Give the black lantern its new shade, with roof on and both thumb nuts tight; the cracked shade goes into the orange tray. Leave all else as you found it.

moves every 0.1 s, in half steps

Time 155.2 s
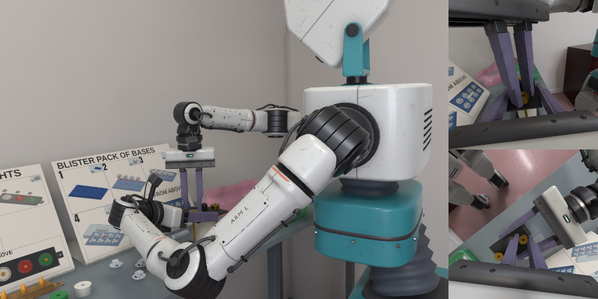C509 R474581498500600501400500496024e536525538 L482585507565526571574500433072e483575399

R503502496497610499500
R503502496497602499500
R503502496499566498500
hold
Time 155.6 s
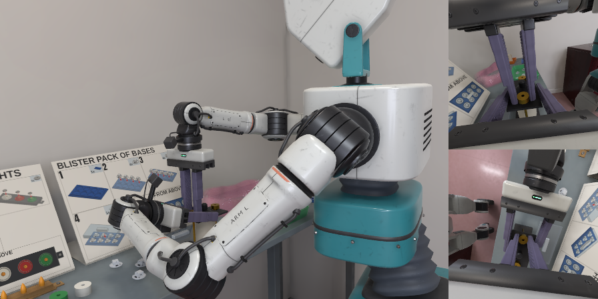C509 R474581498500600501421499561024e536528538 L482585507565526571574500433072e483575399

hold
hold
R503502496500500500510
R503502496500500500509
hold
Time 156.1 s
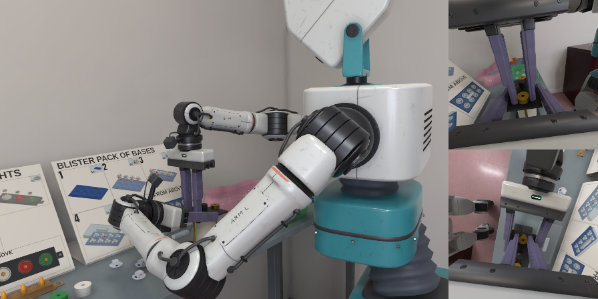C509 R474581498499600501421499561024e536528538 L482585507565526571574501432072e483575399

hold
R502502499
hold
R500500500499476498500
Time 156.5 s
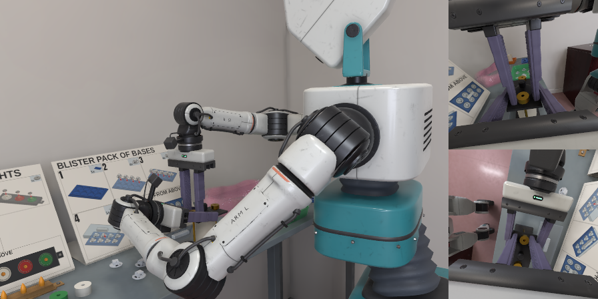C509 R474582497500600500421499561033e536528538 L482585507565526571574500433072e483575399

R500500500499432498500
R498500501500402500500
R498500501500392500500
R500500500500390500500
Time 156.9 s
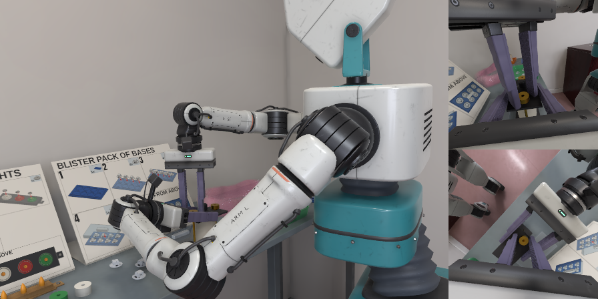C509 R474582498500600500400500502033e536526538 L482585507565526571574500433072e483575399

R500500500500390500500
R501500502498390501500
R500500500498390501500
R498500501500390500500
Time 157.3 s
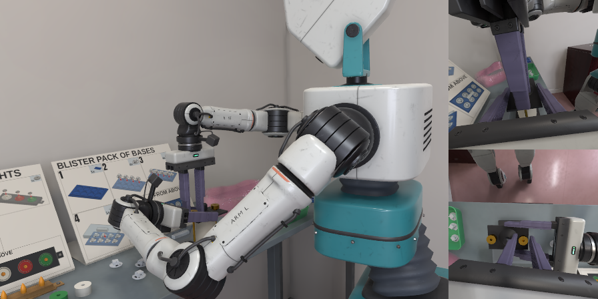C509 R474582498500600500424500435033e537525538 L482585507565526571574500433072e483575399

R500500500500390500500
R500500500500390500500
R500498500500390500500
R499498498500392500500
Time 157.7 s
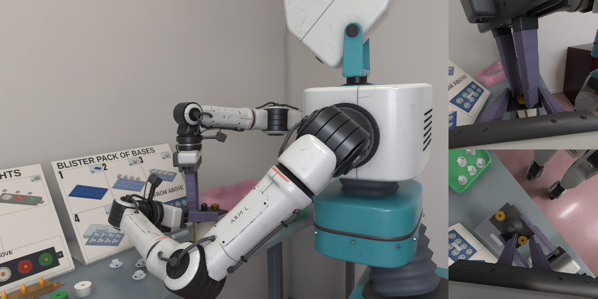C509 R474581498500600500507500400033e537524538 L482585507565526571574500433072e483575399

R498500501500392500500
R498502501500390500500
R500500500500390500500
R500500500500390500500
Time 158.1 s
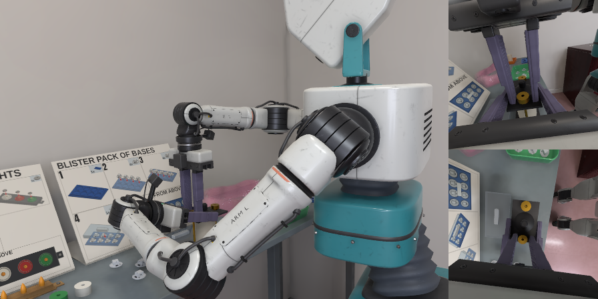C509 R474581498500600500578500437033e537523538 L482585507565526571574500433072e483575399

R500500500500390500500
R500500500500390500500
R500500500500390500500
R500500500500390500500
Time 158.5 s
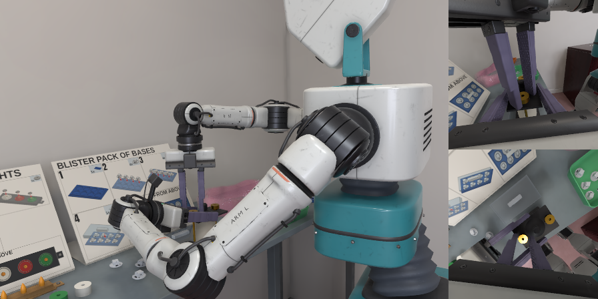C509 R474581498500600500600500504033e537522539 L482585507565526571574500433072e483575399

R500500500500390500500
R498500501500392500500
R498500501502392499500
R500500500502390499500
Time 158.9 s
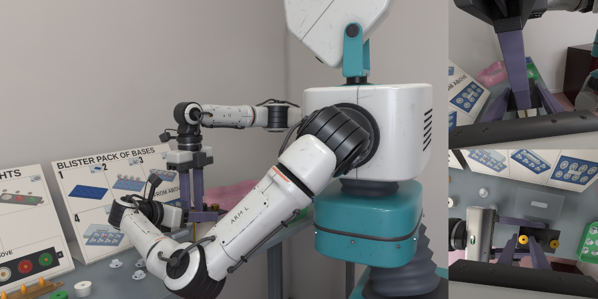C509 R474581498499600500565501576033e537521539 L482585507565526571574500433072e483575399

R500500500500390500500
R500500500499390498500
R500500500500390500500
R500500500500414500500
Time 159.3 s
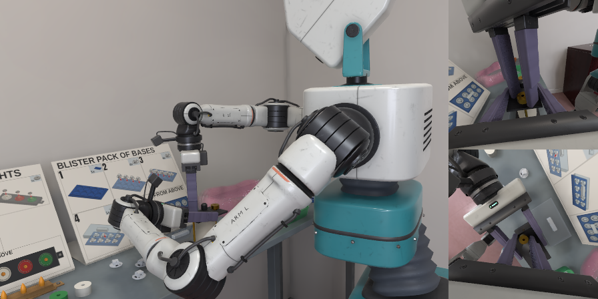C509 R474581498500600500488500599033e537521539 L482585507565526571574500433072e483575399

R500500500500458500500
R500500500
hold
R500500500500502500477
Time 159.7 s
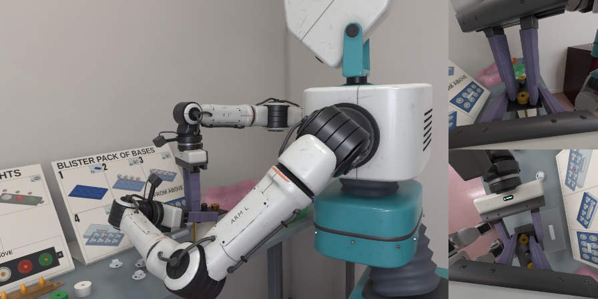C509 R474581498500600500460500592033e537521539 L482585507565526571574500433072e483575399

hold
hold
hold
hold
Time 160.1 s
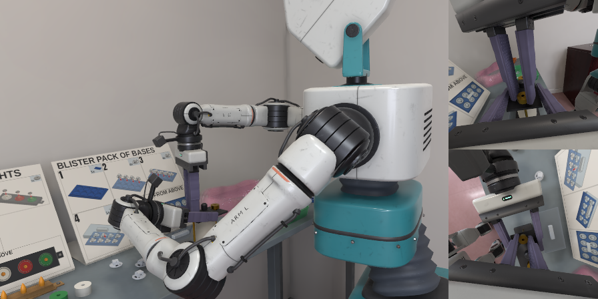C509 R474581498500600500461500592024e537521539 L482585507565526571574500433072e483575399

hold
R501500497500524500500
R501500497500568500500e496508497
R501500497500600500500
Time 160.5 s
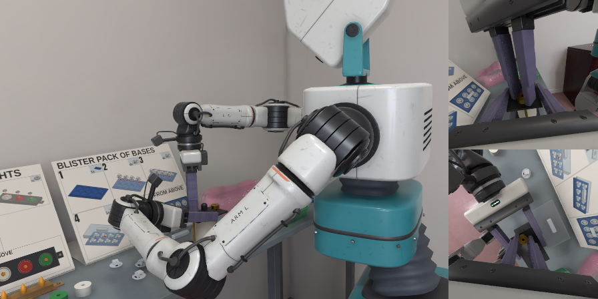C509 R474581498500600500493500600024e537521539 L482585507565526571574500433072e483575399

R501500497500610500500
R501500497500610500500
R501500497500610500500
R501500497500610500500
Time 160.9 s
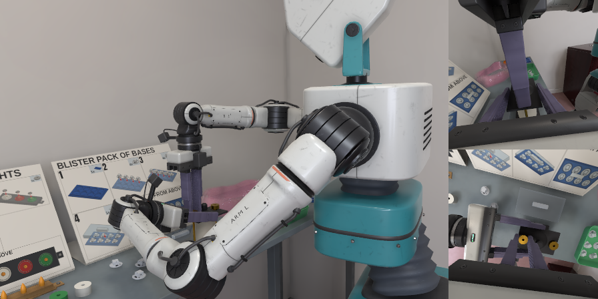C509 R474581498500600500561500579024e537522539 L482585507565526571574500433072e483575399

R501500497500610500500
R501500497499610498500
R501500497499610498500
R501500497500610500500
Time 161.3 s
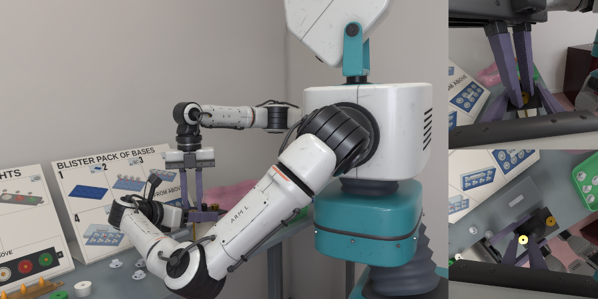C509 R474581498500600500600500498024e537522539 L482585507565526571574500433072e483575399

R501500497500610500500
R501500497500610500500
R501500497500610500500
R501500497498610501500e501508502
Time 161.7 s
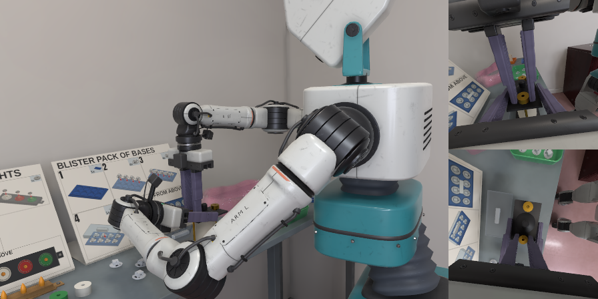C509 R474581498500600500566500425024e537523538 L482585507565526571574500433072e483575399

R501500497498610501500
R501500497500610500500
R501500497500610500500
R501500497500610500500
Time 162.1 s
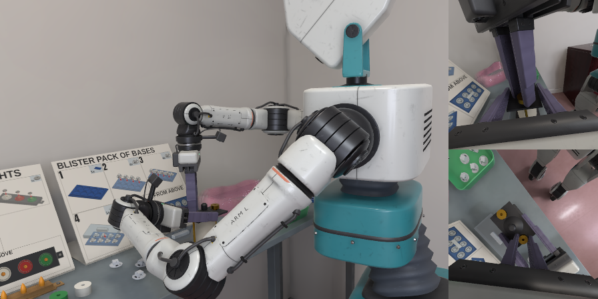C509 R474581498500600500490500401024e537524538 L482585507565526571574500433072e483575399

R499500498500610500500
R499500498500610500500e501514497
R501500497500610500500
R501500497500610500500
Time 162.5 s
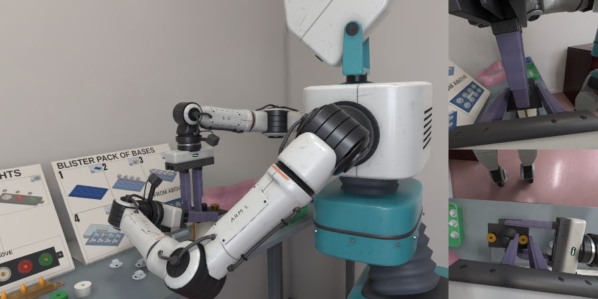C509 R474581498500600500420500440024e536526538 L482585507565526571574500433072e483574399

R501500497500610500500
R502500499500610500500
R502500499500610500500
R502500499500610500500
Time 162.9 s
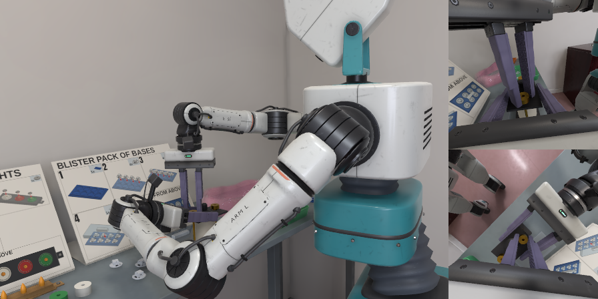C509 R474581498500600500402500519024e536527538 L482585507565526571574500433072e483574399

R499500498500612500500
R499500498500586500510
R502500499500542500509
hold
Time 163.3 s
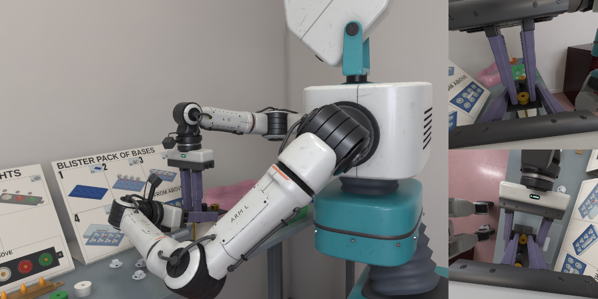C509 R474582498500600500423500563024e536528537 L482585507565526571574500433072e483574399

hold
hold
hold
R498502501
hold
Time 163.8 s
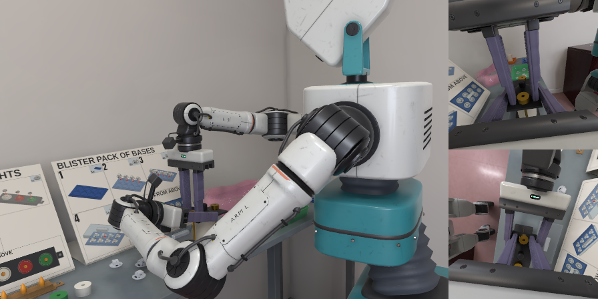C509 R474582498500600500423500563033e536528537 L482585507565526571574500433072e483574399

hold
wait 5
R501500502500454500500
R501500502500408500500
R500500500500392500500
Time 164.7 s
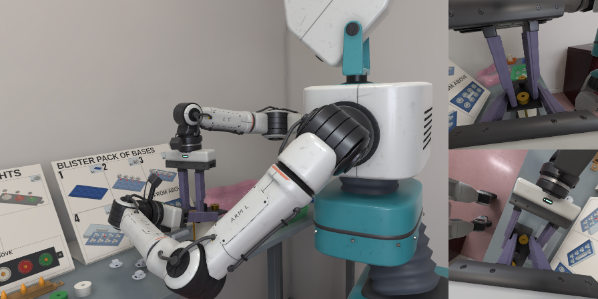C509 R474582498500600500406500534033e536527538 L482585507565526571574500433072e483574399

R500500500500392500500
R500500500500390500500
R498500501500390500500
R497500499500392500500
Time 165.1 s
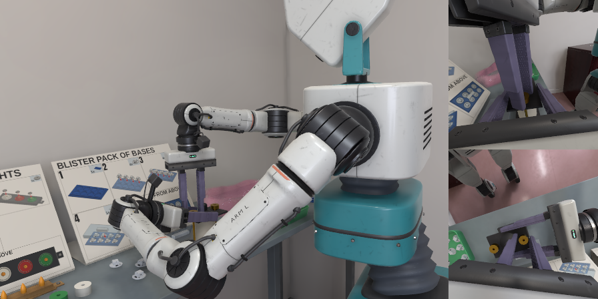C509 R474582498500600500411500455033e537525538 L482585507565526571574500433072e483574399

R499500498500392500500
R502500499500390500500
R501500502500390500500
R498500501500390500500
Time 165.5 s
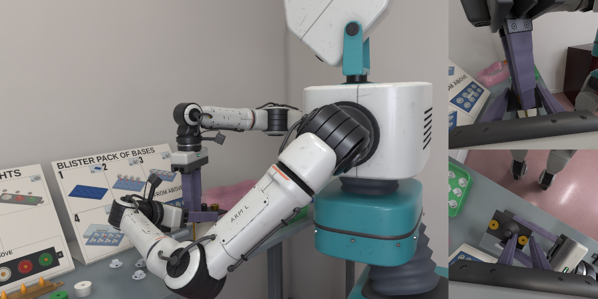C509 R474582498500600500463500407033e537524538 L482585507565526571574500433072e483574399

R500500500500390500500
R500500500500390500500
R500500500500392500500
R500500500499392498500
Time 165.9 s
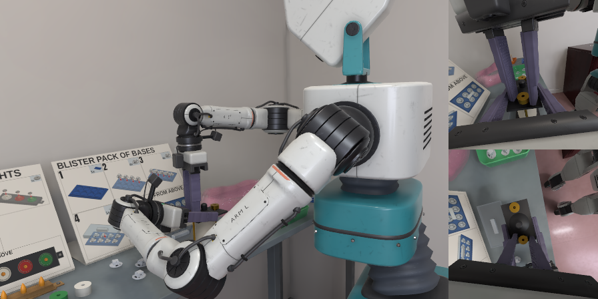C509 R474582498500600500552500414033e537523539 L482585507565526571574500433072e483574399

R500500500499390498500e499502498
R500500500500390500500
R500498500500390500500
R500498500500392500500
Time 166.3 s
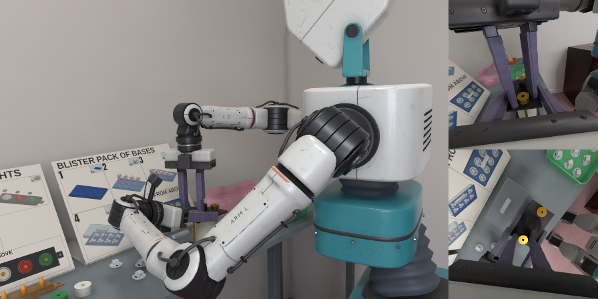C509 R474582498500600500598500480033e537523539 L482585507565526571574500433072e483575399

R499500498500392500500
R500500500500390500500
R500500500500390500500
R500500500500390500500
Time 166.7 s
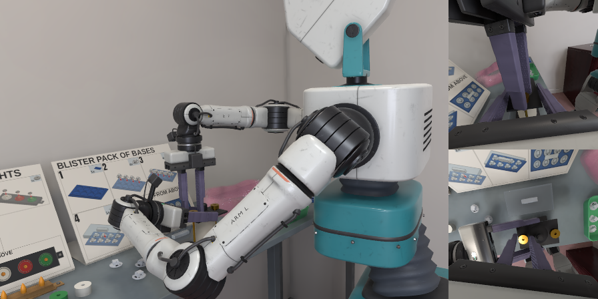C509 R474582498500600500581500558033e537522539 L482585507565526571574500433072e483575399

R500500500500390500500
R498500501500392500500
R500500500500392500500
R500500500500390500500
